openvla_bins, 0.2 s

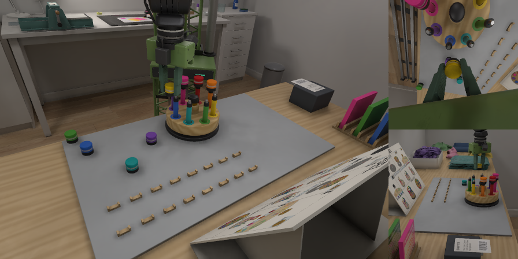R -65 -100 638, -6 82 57, 90 29 -33, 30. Base. Camera 442, 6 -82 -57

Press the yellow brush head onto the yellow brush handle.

158 109 129 128 128 128 4 128 128 128
